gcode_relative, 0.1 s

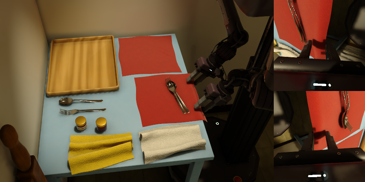R 177 -84 10, 58 0 -82, 82 0 58, 33. L 177 72 10, 57 0 -82, -82 0 -57, 41. Base. Camera 546 841 1039, -8 -65 -75, -99 12 0

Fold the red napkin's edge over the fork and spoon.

T1 G91 G1 X-0.9 Y0.2 Z0.7 A0.0 B0.2 C0.0 S29.4
T2 G91 G1 X-1.4 Y0.2 Z0.8 A0.0 B0.1 C0.0 S36.8
